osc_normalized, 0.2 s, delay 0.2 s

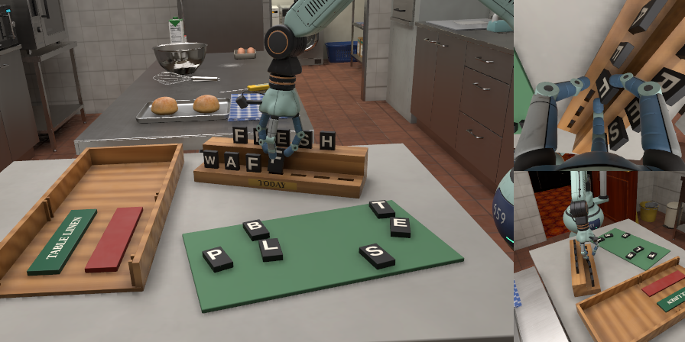R 527 -251 90, 11 2 -99, -34 -94 -6, 36, tips 0 -24 145, 24 12 146, -24 12 146. Base. Camera 596 841 481, -2 -93 -37, -100 4 -4

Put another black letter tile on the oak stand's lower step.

[0.018, 0.035, -0.028, -0.130, 0.110, -0.007, 0.70, 0.000, 0.000, 0.000, 0.000, 0.000, 0.000, 0.000, 0.000, 0.000, 0.000, 0.000, 0.000]
